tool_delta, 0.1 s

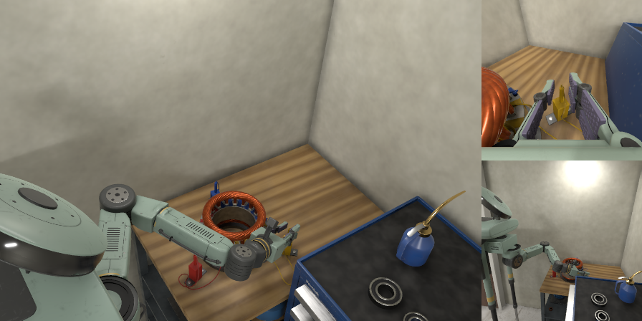R 189 1079 900, 58 35 73, 79 -3 -61, 26. Base. Camera 1989, 3 67 74, 100 -5 0

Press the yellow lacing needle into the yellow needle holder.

R499500490500500500514
